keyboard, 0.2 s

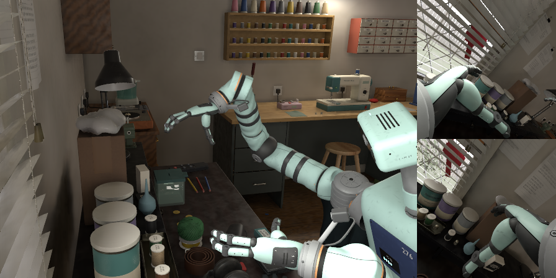R -46 299 970, -28 94 -21, -92 -32 -22, 81, tips 13 -25 94, 18 104 95, 3 105 95. L 73 347 597, -43 2 90, 90 2 43, 81, tips 13 25 94, 18 -104 94, 3 -106 95. Camera 539, 1 29 96, 100 -2 0

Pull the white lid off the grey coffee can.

R> a35 f15 s24 i10 q4 l1 L> a3 f7 w1 i1 q1 l1
